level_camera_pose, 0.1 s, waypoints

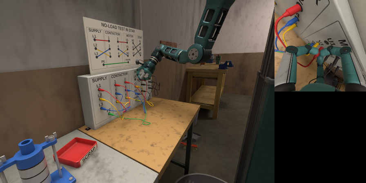R 8 165 895, -55 74 39, 30 -26 92, 8, tips 0 -14 137, 7 4 134, -12 7 136. Base. Camera 381, -1 27 96, 100 4 0
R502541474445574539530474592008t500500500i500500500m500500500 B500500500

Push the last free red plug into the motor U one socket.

R501541475445574539530474592000t500504497m505497496
